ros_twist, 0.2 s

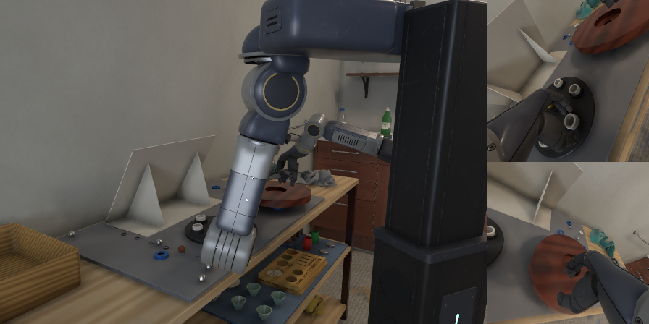R 557 -108 134, 1 1 -100, 98 17 1, 37, tips 15 21 124, 24 73 125, 6 73 125, -10 40 66, -21 39 59. L 424 120 49, 0 0 -100, -100 -10 0, 38, tips 15 -21 124, 23 -73 125, 7 -76 126, -10 -41 61, -21 -40 56. Base. Camera -508 521 455, 90 -39 -20, -39 -92 1

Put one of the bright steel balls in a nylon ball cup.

right_twist: {linear: {x: 0.000, y: 0.000, z: 0.000}, angular: {x: 0.00, y: 0.00, z: 0.00}}
right_gripper: {position: 0.037}
right_thumb: {thumb_x: 0.000, thumb_y: 0.000, thumb_z: 0.000}
right_index: {index_x: 0.000, index_y: 0.000, index_z: 0.000}
right_middle: {middle_x: 0.000, middle_y: 0.000, middle_z: 0.000}
right_ring: {ring_x: 0.000, ring_y: 0.000, ring_z: 0.000}
right_little: {little_x: 0.000, little_y: 0.000, little_z: 0.000}
left_twist: {linear: {x: 0.001, y: 0.002, z: 0.021}, angular: {x: 0.00, y: 0.00, z: 0.00}}
left_gripper: {position: 0.039}
left_thumb: {thumb_x: 0.000, thumb_y: 0.000, thumb_z: 0.000}
left_index: {index_x: 0.000, index_y: 0.000, index_z: 0.000}
left_middle: {middle_x: 0.000, middle_y: 0.013, middle_z: -0.002}
left_ring: {ring_x: 0.000, ring_y: 0.012, ring_z: 0.021}
left_little: {little_x: 0.000, little_y: 0.000, little_z: 0.000}
cmd_vel: {linear: {x: 0.000, y: 0.000}, angular: {z: 0.00}}
